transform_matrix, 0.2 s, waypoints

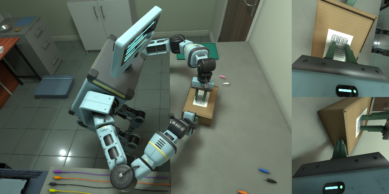R 558 -145 67, 41 70 -58, 7 61 79, 0. L 575 -21 94, -2 -25 -97, -99 12 -1, 30. Base. Camera 478 -726 927, -19 62 -76, 98 19 -9
right matrix: -0.907 0.074 0.414 0.558 0.369 0.611 0.700 -0.145 -0.202 0.788 -0.582 0.067; gripper: 0.000
left matrix: -0.121 -0.992 -0.023 0.575 -0.961 0.123 -0.246 -0.021 0.247 -0.007 -0.969 0.094; gripper: 0.030
base: 0.000 0.000 0.000

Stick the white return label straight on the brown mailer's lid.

right matrix: -0.907 0.074 0.414 0.559 0.369 0.611 0.701 -0.142 -0.201 0.789 -0.581 0.066
left matrix: -0.125 -0.992 -0.032 0.571 -0.959 0.129 -0.254 -0.042 0.256 -0.001 -0.967 0.090
